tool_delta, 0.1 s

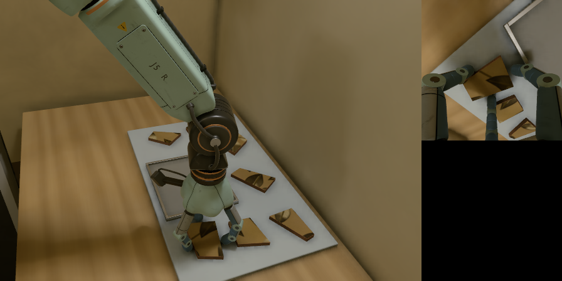R 20 555 459, 0 100 0, 71 -1 71, 68, tips 0 -41 147, 37 22 147, -36 21 146. Base. Camera 580, 3 59 81, 100 -6 0

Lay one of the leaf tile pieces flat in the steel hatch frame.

R500500501500500500476t500512500i490494500m509495500
